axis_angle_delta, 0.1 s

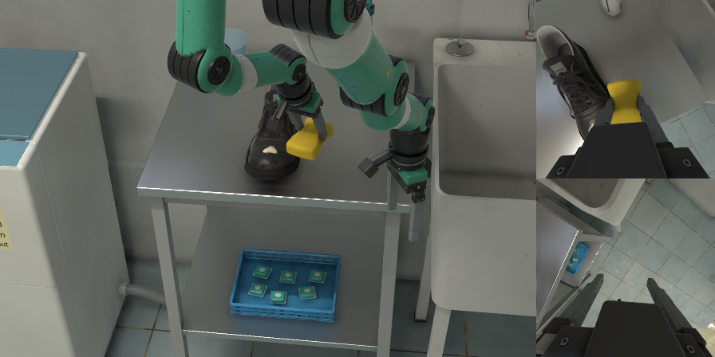R 272 38 868, 0 0 -100, 0 -100 0, 80. L 210 339 883, 32 28 -91, 66 -75 0, 41. Base. Camera -342 -1050 1989, 24 73 -64, 94 -34 -3

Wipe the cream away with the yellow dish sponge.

right position: 0.0 0.1 0.0; rotation: 0.99 0.12 -0.04 0.2
left position: 0.0 0.1 0.0; rotation: 0.71 0.65 0.26 0.2; gripper: 3.9
base: 0.5 -2.2 2.8
